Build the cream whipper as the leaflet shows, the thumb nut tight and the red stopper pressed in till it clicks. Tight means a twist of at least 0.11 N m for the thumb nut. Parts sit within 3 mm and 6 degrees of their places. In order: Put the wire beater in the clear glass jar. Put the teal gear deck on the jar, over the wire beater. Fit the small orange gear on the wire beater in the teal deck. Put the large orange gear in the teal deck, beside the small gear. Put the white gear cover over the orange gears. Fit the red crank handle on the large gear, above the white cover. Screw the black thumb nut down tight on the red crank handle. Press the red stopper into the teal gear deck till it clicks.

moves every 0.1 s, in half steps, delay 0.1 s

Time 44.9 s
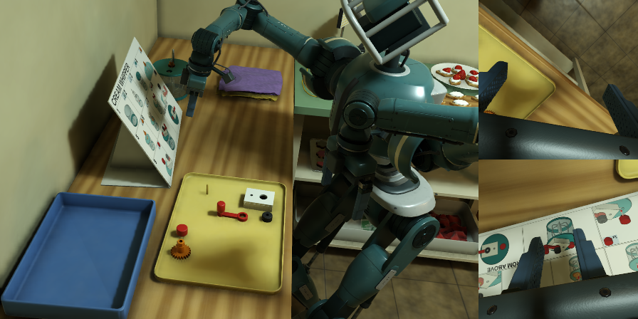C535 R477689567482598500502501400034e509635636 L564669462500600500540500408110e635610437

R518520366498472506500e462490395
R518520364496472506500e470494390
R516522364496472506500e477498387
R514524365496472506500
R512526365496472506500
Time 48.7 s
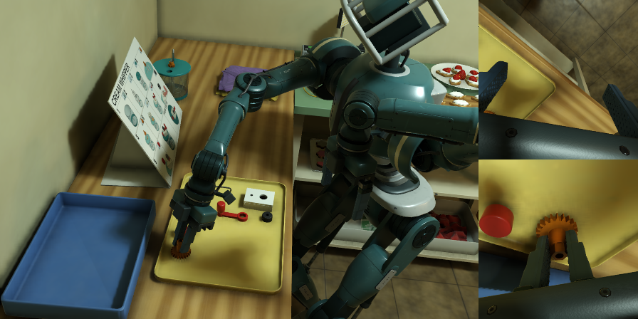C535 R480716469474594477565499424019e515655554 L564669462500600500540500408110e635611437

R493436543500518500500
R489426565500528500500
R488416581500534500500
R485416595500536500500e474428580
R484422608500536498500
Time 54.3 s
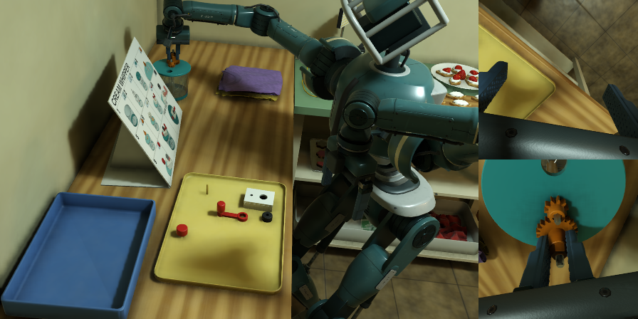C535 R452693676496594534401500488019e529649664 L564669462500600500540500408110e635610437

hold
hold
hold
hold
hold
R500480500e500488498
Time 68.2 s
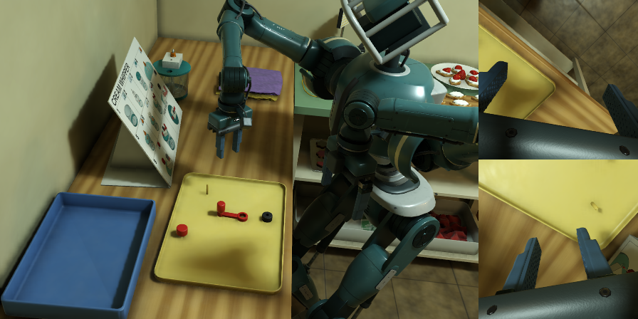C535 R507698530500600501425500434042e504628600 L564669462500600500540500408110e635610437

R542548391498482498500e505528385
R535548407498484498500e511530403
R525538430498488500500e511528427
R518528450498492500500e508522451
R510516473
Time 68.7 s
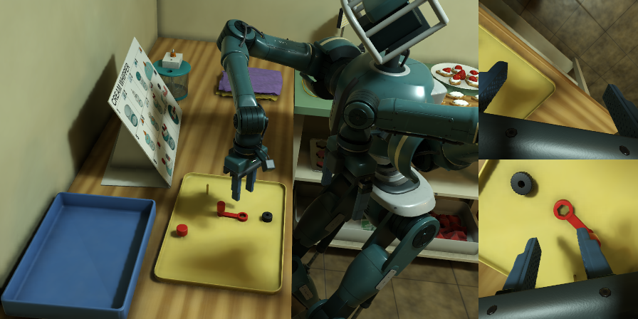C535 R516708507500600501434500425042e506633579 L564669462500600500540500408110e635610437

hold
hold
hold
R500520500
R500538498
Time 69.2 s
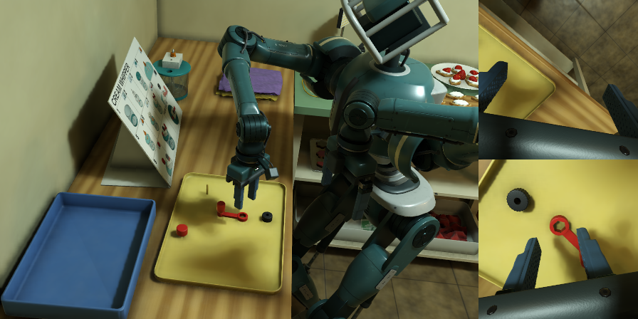C535 R517712503500600500435500424042e506636575 L564669462500600500540500408110e635610437

R500544498
R500542498
R500536500
R498530500
R498516500
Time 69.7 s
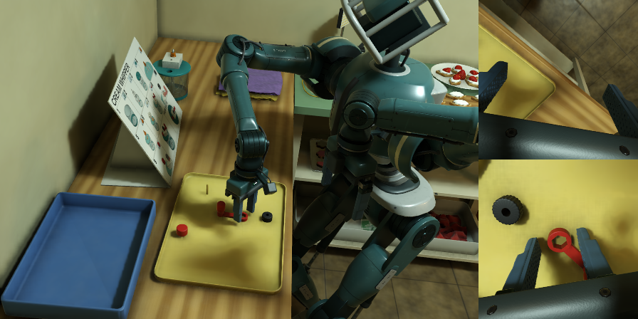C535 R517722503500600500435500424042e505640573 L564669462500600500540500408110e635610437

R500506500
hold
R500500500500500500460
R500500500500500500460
R500500500500500500461
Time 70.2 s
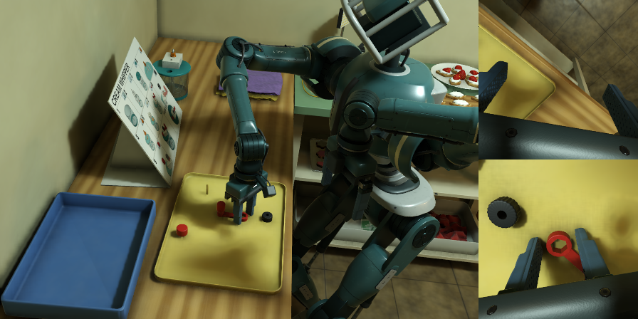C535 R517723503500600500435500424035e505642573 L564669462500600500540500408110e635610437

hold
hold
hold
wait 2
R500474500
R498452504
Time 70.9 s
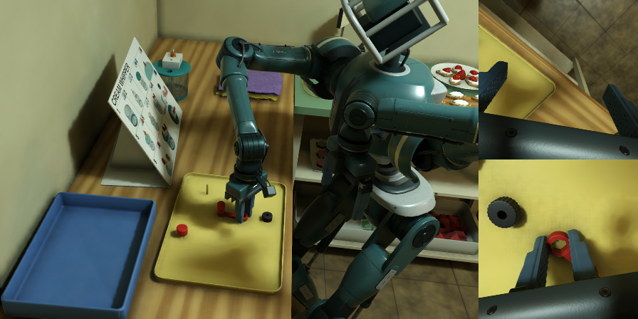C535 R517723503500600500435500424024e505642573 L564669462500600500540500408110e635610437

R490448527500506500500
R480454554500516500500
R470450579500522500500
R465448597500526500500e494458601
R460448607502530500500e498462612
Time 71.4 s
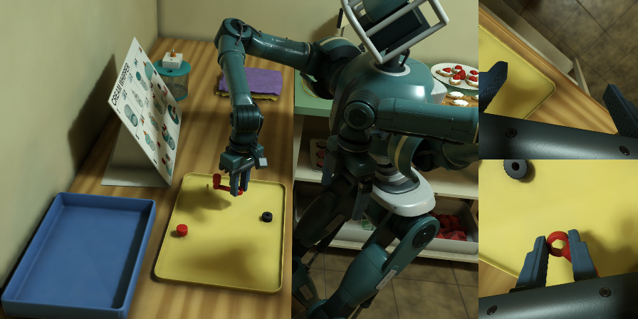C535 R511707519499600499425499434024e503631592 L564669462500600500540500408110e635610437

R458450613502530498500e505472618
R457456616502530498500e513480621
R455460618502530500500
R455462618502530500500
R455464620502530500500
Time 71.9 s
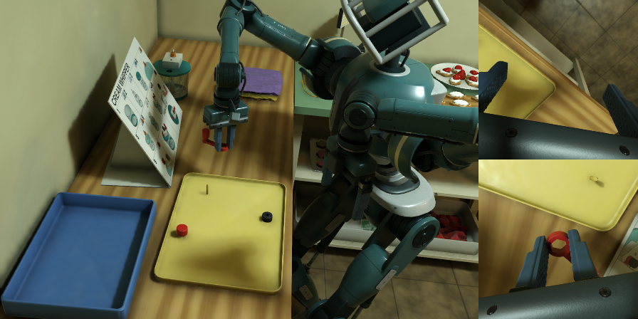C535 R500696547500600499410500456024e506627618 L564669462500600500540500408110e635610437

R455466620502530500500e542510607
R455468620502532500500e546516599
R455470620502530500500e547526591
R453472622502530500500e548532581
R451472622502530500500e547532569
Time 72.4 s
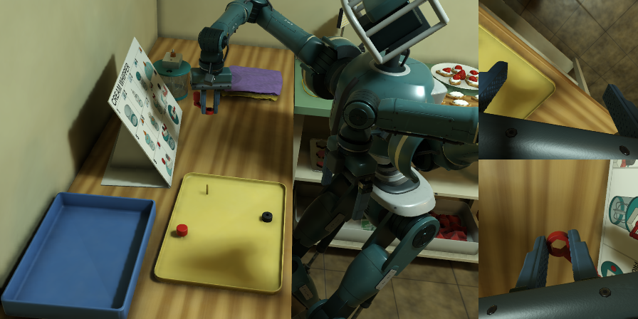C535 R487686582500600499401500486024e520633651 L564669462500600500540500408110e635610437

R451474622502530500500
R453476622502532500500
R453478624502532500500
R451478624502530500500
R451480624502530500500
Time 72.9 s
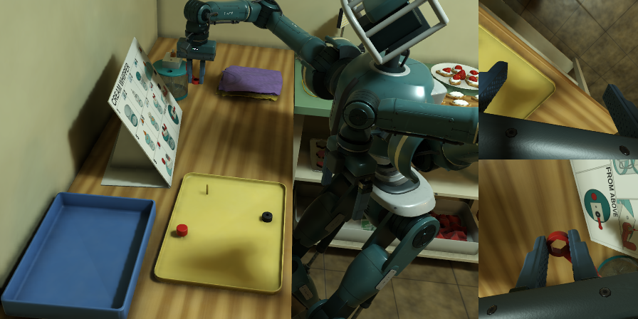C535 R475680615500600499401501514024e530643664 L564669462500600500540500408110e635610437

R451482624502530500500
R451486626504530500500e511502507
R451490626504530500500e506492502
R451492626502532500500
R451496624502532500500
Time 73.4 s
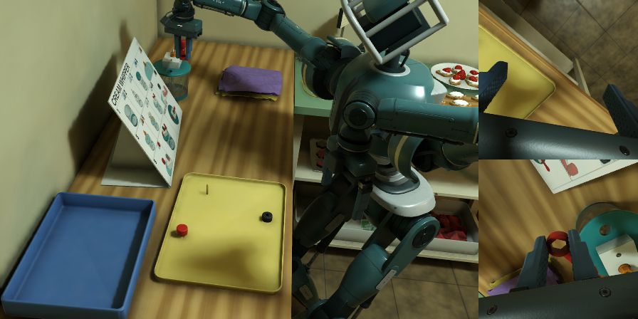C535 R463676645501600499408501539024e532645666 L564669462500600500540500408110e635610437

R453502620502530500500
R460508607504526502500
R467514589504520502500
R476520558502514500500
R486524531502508500500
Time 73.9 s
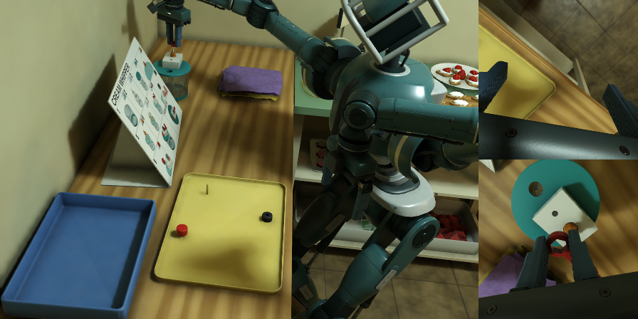C535 R453679673501600499420501560024e524641659 L564669462500600500540500408110e635610437

R493516515
hold
hold
hold
hold
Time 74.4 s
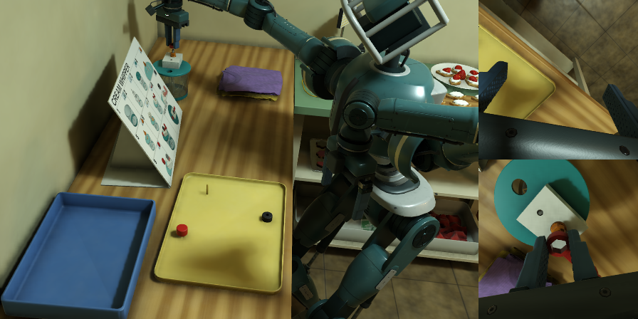C535 R452681675500600500421500561024e523641658 L564669462500600500540500408110e635610437

R500510498502502500500
R500520498
R500524500
R500524500
R500524500
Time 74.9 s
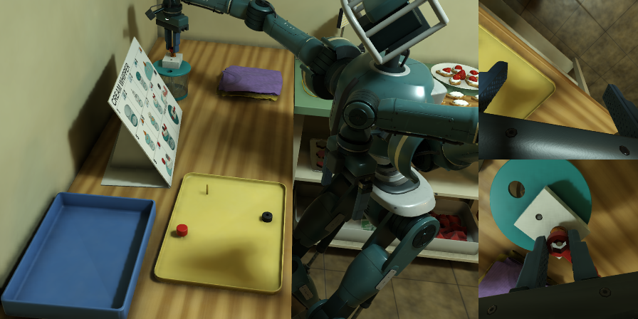C535 R452686675500600501421500562024e524643659 L564669462500600500540500408110e635610437

R500524500
R500516500
hold
hold
hold
R500502500500490500500
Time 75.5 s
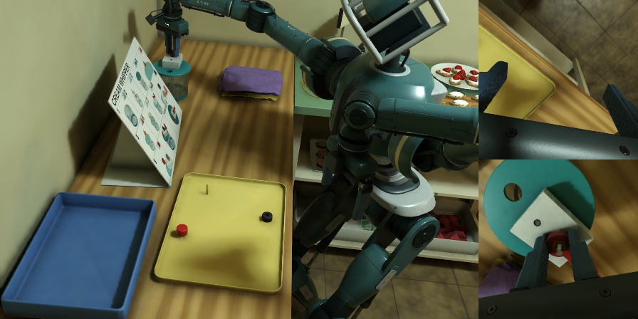C535 R452689675500600501421500562024e525644660 L564669462500600500540500408110e635610437

R500504500500482500513
R500504500500486500500
hold
R500498500
hold
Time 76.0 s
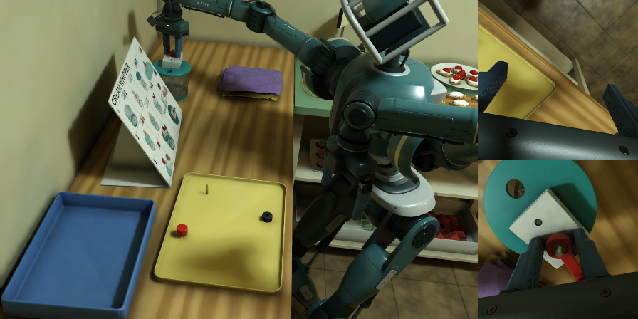C535 R452689675500600501416500555037e525645660 L564669462500600500540500408110e635610437

hold
hold
R500472500
R502448496500498500500
R510444471500492500500
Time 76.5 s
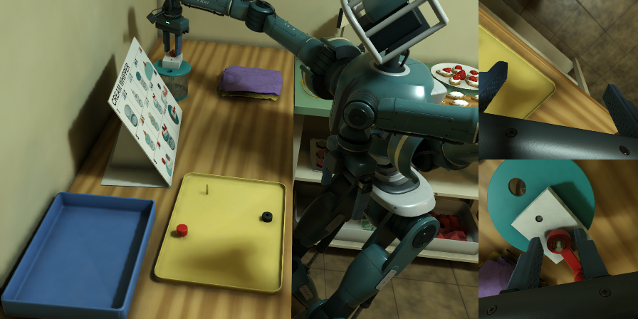C535 R452684674500600500416500554037e524643659 L564669462500600500540500408110e635610437

R518452444500484500500e521486514
R528454420500478500500
R538454399500474500500
R546462386500472500500
R551474380500470500503
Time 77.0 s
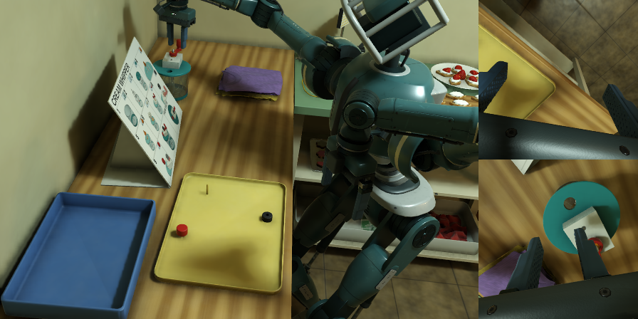C535 R460671652499600501406499535037e531642664 L564669462500600500540500408110e635610437

R553488378498470498500
R555496378498470498500
R555504378498470498500e500486496
R557512377498470498500
R557516377498470500500
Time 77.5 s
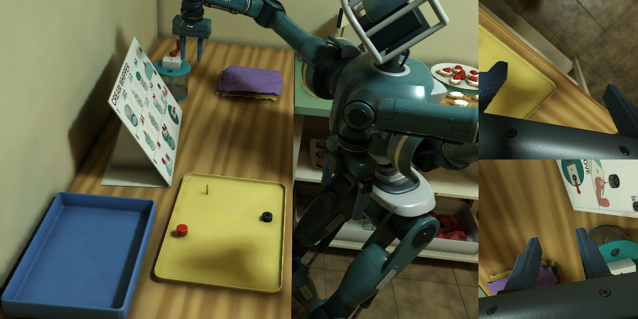C535 R475671619499600501400499508040e531641664 L564669462500600500540500408110e635610437

R557522377498470498500
R557526377498470498500
R557528379498470498503e469464460
R559532379498470498500e466460452
R559534379498470498500e459462439
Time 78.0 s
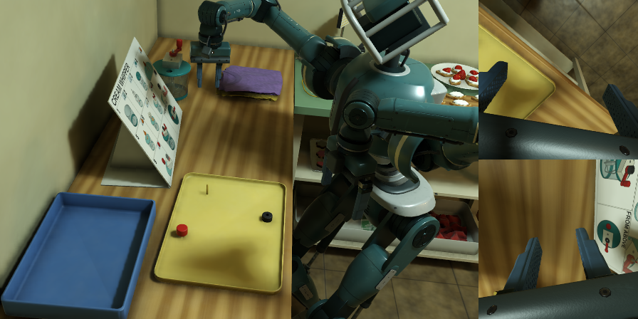C535 R491678587499600501402499480043e523632654 L564669462500600500540500408110e635610437

R557538381498470498500e456464427
R557540381498470500500e454466417
R559542381498470500500e453472405
R559542381498468498500e456476393
R557546383498468498500e461484385
